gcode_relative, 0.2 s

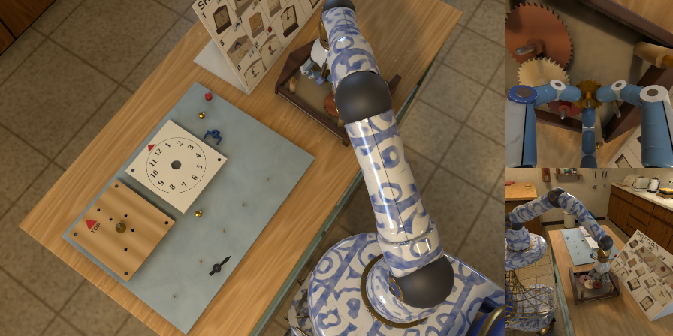R 478 -394 49, 1 0 -100, 97 -24 1, 23, tips 0 -20 132, 16 9 132, -17 9 132. Base. Camera 210 279 1213, 22 -28 -93, -82 -57 -3

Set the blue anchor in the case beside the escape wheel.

G91 G1 X0.0 Y0.0 Z0.0 A0.0 B0.0 C0.0 S27.4
M100 (index) -0.3 -0.3 1.0
